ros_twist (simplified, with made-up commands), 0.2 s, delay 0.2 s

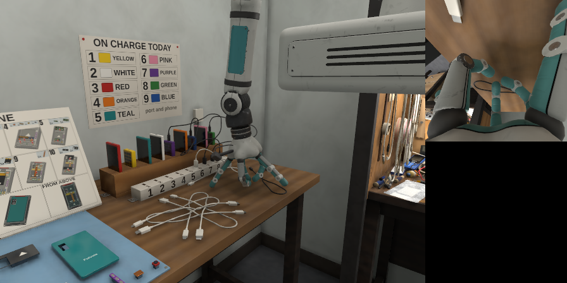R 432 -127 27, -15 -11 -98, 30 -95 6, 19, tips 0 -18 132, 113 -36 129, 10 14 132, -11 14 133, -113 -37 129. Base. Camera -31 560 354, 65 -72 -23, -74 -67 -1

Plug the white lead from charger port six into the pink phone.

twist: {linear: {x: -0.004, y: 0.002, z: 0.148}, angular: {x: 0.00, y: 0.00, z: 0.00}}
gripper: {position: 0.020}
thumb: {thumb_x: 0.000, thumb_y: 0.000, thumb_z: 0.000}
index: {index_x: 0.000, index_y: 0.000, index_z: 0.000}
middle: {middle_x: 0.000, middle_y: 0.000, middle_z: 0.000}
ring: {ring_x: 0.000, ring_y: 0.000, ring_z: 0.000}
little: {little_x: 0.000, little_y: 0.000, little_z: 0.000}
cmd_vel: {linear: {x: 0.000, y: 0.000}, angular: {z: 0.00}}
